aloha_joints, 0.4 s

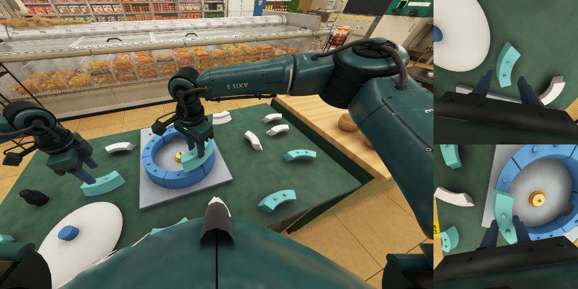R joints 102 3 -101 87 -77 81 -57, 416 65 138, 0 0 -100, 65 76 0, 32. L joints 117 83 -124 115 -90 82 146, 366 398 89, 0 0 -100, 91 42 0, 54. Torso joints 371. Base. Head 0 46. Camera 110 0 480, 70 0 -72, 0 -100 0
[2.034, 1.454, -2.162, 2.014, -1.576, 1.429, 2.550, 0.49, 1.787, 0.054, -1.756, 1.522, -1.348, 1.413, -1.003, 0.30, 0.371, 0.000, 0.000, 0.000, 0.000, 0.799]

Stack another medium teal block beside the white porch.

[2.033, 1.454, -2.162, 2.013, -1.576, 1.429, 2.549, 0.49, 1.785, 0.058, -1.760, 1.531, -1.359, 1.404, -1.006, 0.00, 0.371, 0.000, 0.000, 0.000, 0.001, 0.799]
